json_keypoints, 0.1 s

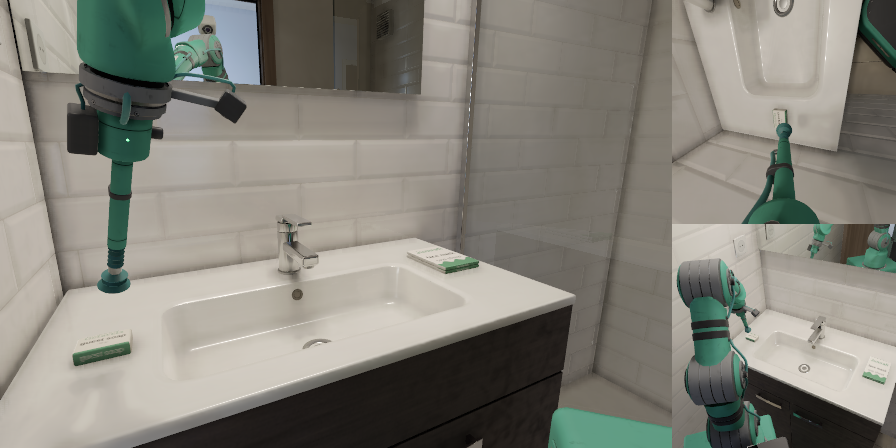R 632 -101 108, 39 -12 -91, -73 57 -38, 40. Camera 264 181 262, 32 -92 -22, -95 -33 -1
{"arm": {"points": [585.8, -87.3, 217.5, 654.2, -118.2, 119.2, 610.5, -84.1, 96.3]}}

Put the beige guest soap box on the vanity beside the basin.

{"arm": {"points": [584.0, -87.2, 221.8, 652.4, -118.1, 123.5, 608.7, -84.0, 100.6]}}
